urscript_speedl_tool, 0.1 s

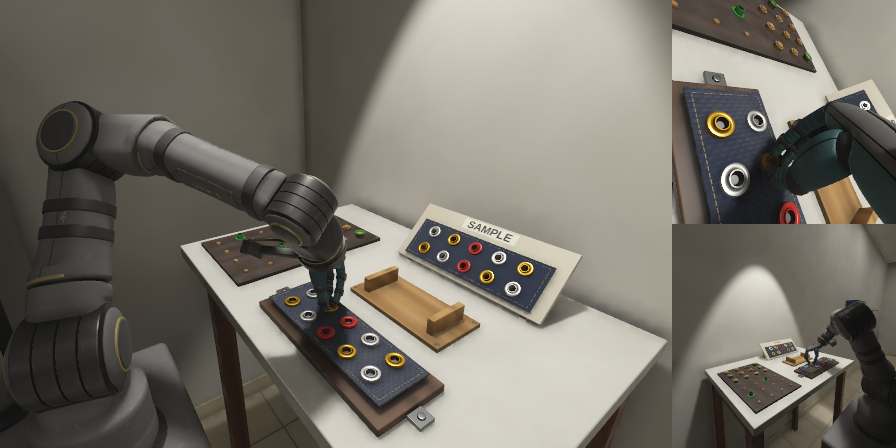R -12 326 488, 1 100 1, 33 -1 94, 11, tips 13 27 105, 18 50 105, 3 50 104. Base. Camera 359, 0 38 93, 100 0 0

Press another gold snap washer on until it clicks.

speedl(in_tool([0.005, -0.003, -0.004, 0.00, 0.00, 0.00]), a=5)
rq_move(218)
set_thumb([0.000, 0.000, 0.000])
set_index([0.000, 0.000, 0.000])
set_middle([0.000, 0.011, 0.007])
set_base([0.000, 0.000, 0.00])
